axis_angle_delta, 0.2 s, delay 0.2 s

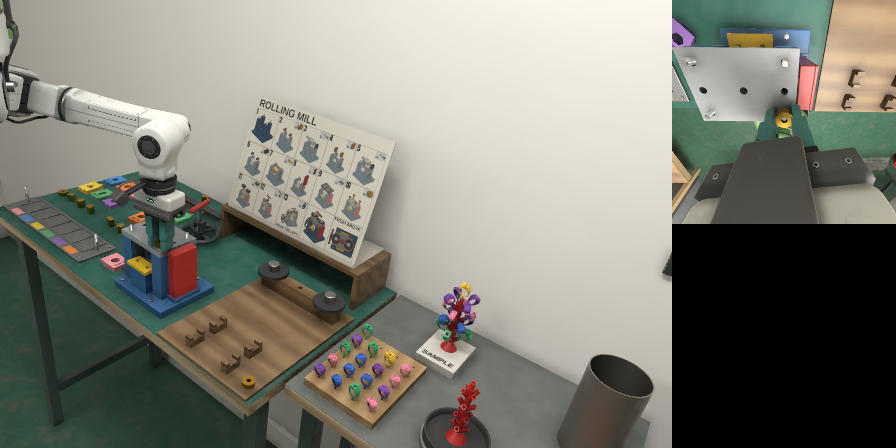R 642 50 157, 0 2 -100, 33 -94 -2, 23. Base. Camera 179 -851 741, 66 59 -46, 71 -70 12

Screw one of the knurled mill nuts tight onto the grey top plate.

position: 0.0 0.0 0.0; rotation: 0.01 0.03 -1.00 52.5; gripper: 0.0
base: 0.0 0.0 0.0
